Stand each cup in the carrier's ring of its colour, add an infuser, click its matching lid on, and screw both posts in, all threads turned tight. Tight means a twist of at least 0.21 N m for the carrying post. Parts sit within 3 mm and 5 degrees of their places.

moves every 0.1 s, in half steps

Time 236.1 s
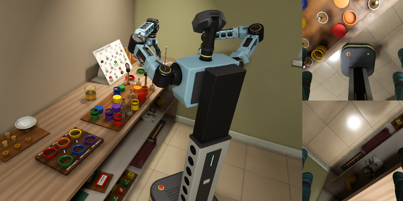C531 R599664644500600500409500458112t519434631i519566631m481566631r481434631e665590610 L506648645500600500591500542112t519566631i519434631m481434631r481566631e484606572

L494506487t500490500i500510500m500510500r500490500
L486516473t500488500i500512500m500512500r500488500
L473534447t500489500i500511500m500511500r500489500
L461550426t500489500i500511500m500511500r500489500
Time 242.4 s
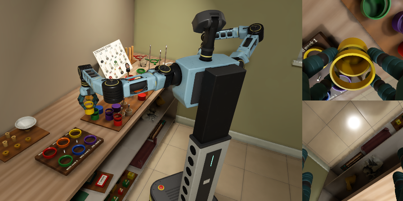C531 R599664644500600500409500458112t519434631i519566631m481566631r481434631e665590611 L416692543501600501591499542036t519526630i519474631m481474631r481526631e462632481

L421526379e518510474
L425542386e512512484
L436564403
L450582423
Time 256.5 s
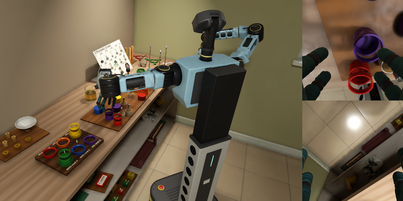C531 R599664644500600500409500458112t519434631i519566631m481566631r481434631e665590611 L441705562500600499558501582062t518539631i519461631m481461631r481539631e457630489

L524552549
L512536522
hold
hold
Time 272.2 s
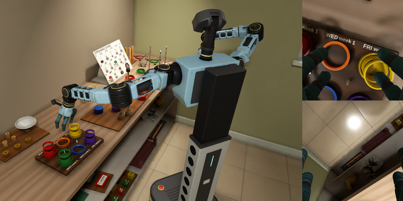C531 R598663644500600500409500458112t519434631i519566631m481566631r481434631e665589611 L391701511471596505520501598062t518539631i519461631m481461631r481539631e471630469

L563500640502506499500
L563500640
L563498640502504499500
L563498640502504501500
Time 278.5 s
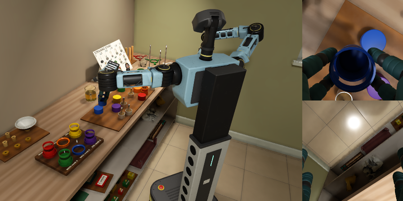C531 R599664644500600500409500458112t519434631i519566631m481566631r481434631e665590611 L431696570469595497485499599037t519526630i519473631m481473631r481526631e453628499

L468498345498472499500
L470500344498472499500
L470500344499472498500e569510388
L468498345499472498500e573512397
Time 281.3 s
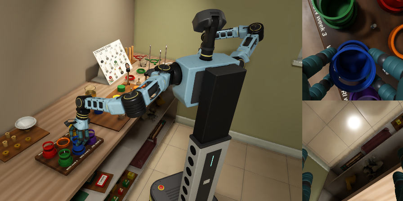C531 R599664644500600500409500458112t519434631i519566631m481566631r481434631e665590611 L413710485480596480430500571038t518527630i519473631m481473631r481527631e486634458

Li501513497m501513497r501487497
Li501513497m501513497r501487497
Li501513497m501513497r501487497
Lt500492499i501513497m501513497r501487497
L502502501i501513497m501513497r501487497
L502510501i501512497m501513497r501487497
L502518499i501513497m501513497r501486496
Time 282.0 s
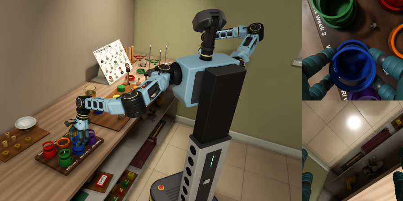C531 R599664644500600500409500458112t519434631i519566631m481566631r481434631e665590611 L413711485480596480430500571038t519527631i519473631m481473631r481527631e486634458

L502526499i501513497m501513497r501486496
L502526499i501513497m501513497r501487496
L502522499i501513497m501513497r501487496
L502516499i501513497m501513497r501487496
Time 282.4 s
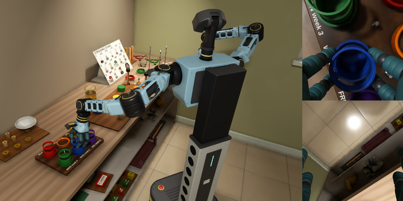C531 R599664644500600500409500458112t519434631i519566631m481566631r481434631e665590611 L413715485480596480430500571038t519527631i519473631m481473631r481527631e485634459

Li501513497m501513497r501487497
Li501513497m501513497r501487497
Li501514496m501514496r501486496
Lt500490498i501516496m501516496r501484496
Lt500489497i501518495m501518495r501482494
Lt499488497i501518495m501518495r501480494
L501500498t500494499i501509498m501509498r501490498
L501498498t500501500i500499500m500499500r500501500
L502488499t500503500i500498500m500498500r500503500
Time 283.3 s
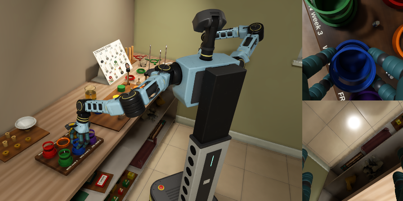C531 R599664644500600500409500458112t519434631i519566631m481566631r481434631e665590611 L413715486480596480430500571039t519527631i519472631m481472631r481527631e485634459

L502474501t500504500i500496500m500496500r500504500e507500496
L508452514500498500500t500510500i500490500m500490500r500510500e511494493
L521430538t500511500i500489500m500489500r500511500e511492493
L537426569501498498500t500507500i500493500m500492500r500508500e503492497
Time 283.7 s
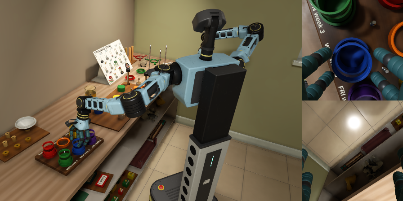C531 R598664644500600500409500458112t519434631i519566631m481566631r481434631e665590611 L414711486480596480429500571052t519534631i519466631m481466631r481534631e486633458

L554442599503498497500m500497500r500503500e491494505
L564464619505498495500e475500515
L570484632505498495500e459500526
L572494636505498495500e449504535
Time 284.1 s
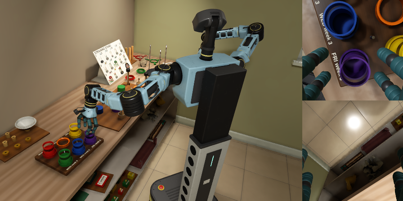C531 R599664644500600500409500458112t519434631i519566631m481566631r481434631e665589611 L422702504482597482429500570061t519539631i519462631m481461631r481539631e484633460

L575498637505498495500e441504543
L575500639507498494500e435502551
L575498639507498494500e428500563
L575498639507498494500e425500574
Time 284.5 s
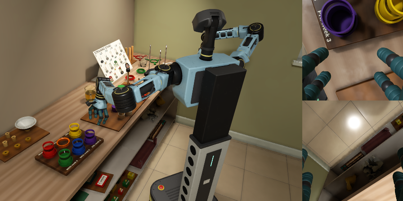C531 R599664644500600500409500458112t519434631i519566631m481566631r481434631e665590611 L433702525484597484428500569061t519539631i519462631m481461631r481539631e474633467

L575498637
L575500637505498495500
L575500637507498494500
L575500637507498494500
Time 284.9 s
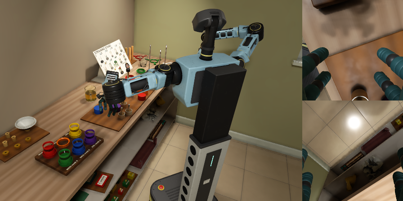C531 R599664644500600500409500458112t519434631i519566631m481566631r481434631e665589611 L444703547487598486427500568061t519539631i519462631m481461631r481539631e462632481

L575498639507498494500
L575498639507498494500
L575498639507498494500
L575500639507498494500
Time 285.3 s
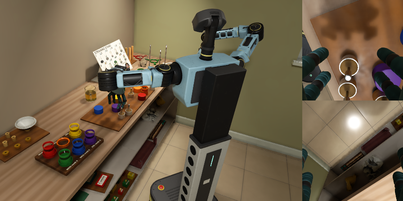C531 R599664644500600500409500458112t519434631i519566631m481566631r481434631e665589611 L454702566489599488426500568061t519539631i519462631m481461631r481539631e453628502

L575500639507498494500e487476651
L575500639507498494500e500476651
L575498639507498496500e511484646
L575498637507498496500e525488644
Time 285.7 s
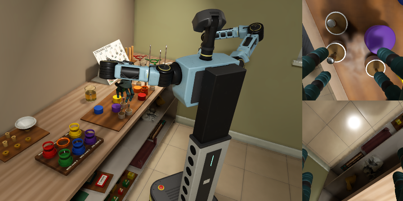C531 R599664644500600500409500458112t519434631i519566631m481566631r481434631e665590611 L466703590492599490426501567061t519539631i519462631m481461631r481539631e451624525

L577498637507498496500e533498636
L575500639507498496500e545506633
L575498639507498496500e557508632
L575500639509498493500
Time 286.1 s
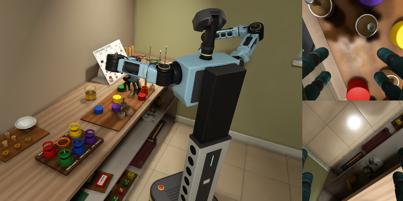C531 R599664644500600500409500458112t519434631i519566631m481566631r481434631e665589611 L477703612494600492425501566061t519539631i519462631m481461631r481539631e457624547

L575500639
L575502639509498495500
L575508637507498496500
L574516633509498495500
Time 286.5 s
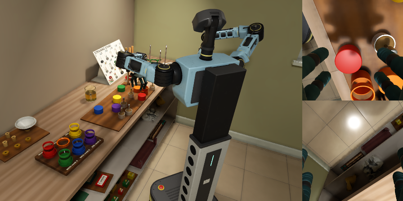C531 R599664644500600500409500458112t519434631i519566631m481566631r481434631e665590611 L488703634497600495424501565061t519539631i519462631m481461631r481539631e470628565

L568528627507498496500
L558538604507498496500
L540544572508498498500
L523538539508498498500
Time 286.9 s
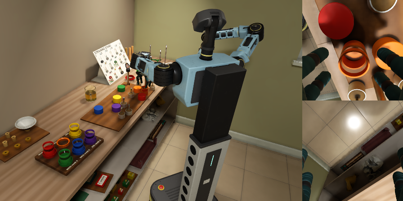C531 R599664644500600500409500458112t519434631i519566631m481566631r481434631e665590611 L498708652500600497424502565061t519539631i519462631m481461631r481539631e488635579

hold
hold
hold
hold
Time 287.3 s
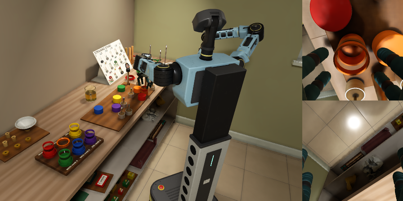C531 R599664644500600500409500458112t519434631i519566631m481566631r481434631e665590611 L499711654500600500423500564061t519539631i519462631m481461631r481539631e491637580

L501500498
hold
L501508496t500495500i500505500m500505500r500495500
L500522494
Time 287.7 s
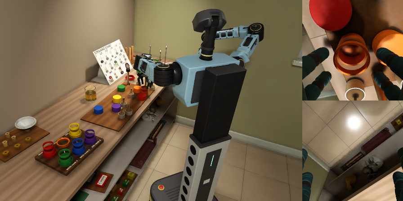C531 R599664644500600500409500458112t519434631i519566631m481566631r481434631e665590611 L499712654500600500423500564057t519536631i519464631m481463631r481537631e492637580

L502536493t500495500i500505500m500505500r500495500
L500542494t500495500i500505500m500505500r500495500
L501536496t500495500i500505500m500505500r500495500
Lt500495500i500505500m500505500r500495500
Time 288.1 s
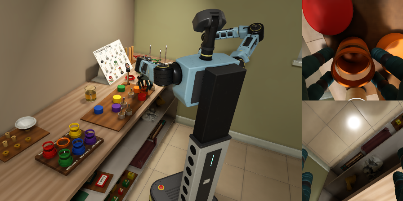C531 R599664644500600500409500458112t519434631i519566631m481566631r481434631e665590611 L499718654500600500423500564047t519531631i519468631m481468631r481532631e494640580

Lt500495500i500505500m500505500r500495500
L499504496t500495500i500505500m500505500r500495500
L499494496t500501500i500499500m500505500r500495500
L498480494t500499500i500501500m500501500r500499500
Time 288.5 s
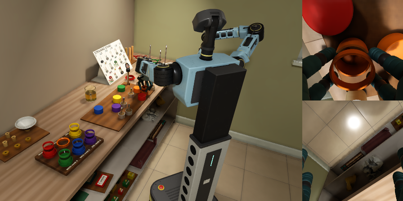C531 R599664644500600500409500458112t519434631i519566631m481566631r481434631e665590611 L499719654500600500423500564042t519528631i519471631m481472631r481527631e494641580

L495450491t500494498i500509498m500508498r500492498
L489416482t500488497i500517496m500516496r500485496
L476392465t500488497i500518495m500518495r500483495
L461384442t500488498i500519495m500519495r500482495
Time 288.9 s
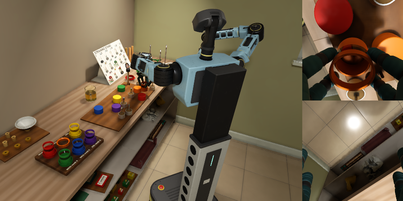C531 R599664644500600500409500458112t519434631i519566631m481566631r481434631e665590611 L498707651500600500423500564037t519526630i519473631m481474631r481526631e487635578

L445396420t499488497i500520494m500519494r500481494
L431414401
L421440387
L415460378e403468390
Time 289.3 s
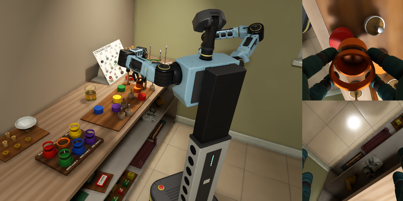C531 R599664644500600500409500458112t519434631i519566631m481566631r481434631e665590611 L489695639499600501423499564037t519526631i519473631m481474631r481526631e470625566

L411478373e414478383
L411490371e425486378
L411496371e437494376
L411500373e449496375
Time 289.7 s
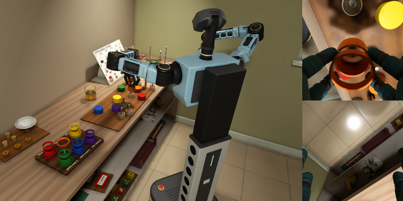C531 R599664644500600500409500458112t519434631i519566631m481566631r481434631e665589611 L473692618500600501423499564037t519526631i519473631m481474631r481526631e457622546

L411500373e459504372
L411500373e469510372
L411500371e479514371
L411500371e490514366
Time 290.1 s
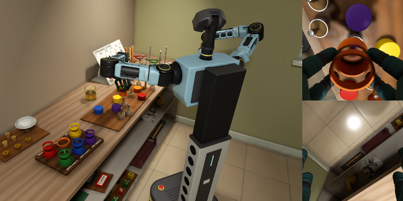C531 R599664644500600500409500458112t519434631i519566631m481566631r481434631e665589611 L460692598500600501423499564037t519526631i519473631m481474631r481526631e451623525

L411500371e500516371
L411500373
L413500372
L411500373
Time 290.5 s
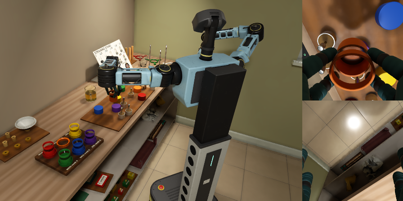C531 R599664644500600500409500458112t519434631i519566631m481566631r481434631e665590611 L446692579500600501423500564037t519526631i519473631m481474631r481526631e452626505

L411500371
L411500371
L411500371
L411500373
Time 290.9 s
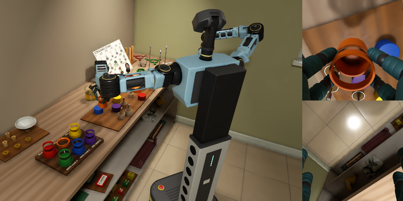C531 R599664644500600500409500458112t519434631i519566631m481566631r481434631e665590611 L432692559500600501423500564037t519526631i519473631m481474631r481526631e457629489

L413500372
L411500373
L411498373e531512454
L411498373498500501500e527516463
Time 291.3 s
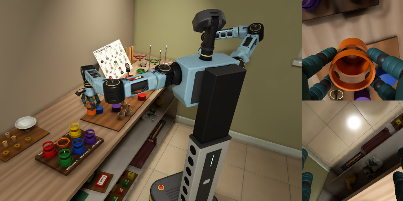C531 R599664644500600500409500458112t519434631i519566631m481566631r481434631e665590611 L420692542500600501423500564037t519526631i519473631m481474631r481526631e463631479

L413498372
L413500372
L413500372
L413498372
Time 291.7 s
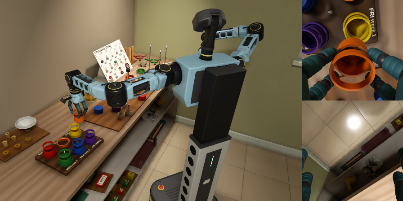C531 R599664644500600500409500458112t519434631i519566631m481566631r481434631e665589611 L405692521501600501423500564037t519526631i519473631m481474631r481526631e466633475

L414506376e494498508
L417522380e483502521
L428550397
L447582421
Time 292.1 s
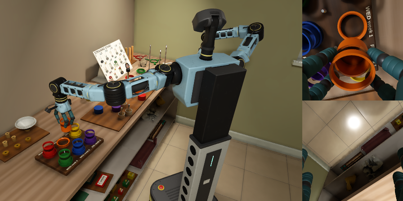C531 R599663644500600500409500458112t519434631i519566631m481566631r481434631e665589611 L392697503501600501423500564037t519526631i519473631m481474631r481526631e464633478

L465592449
L481580470
L491554484
L498528492
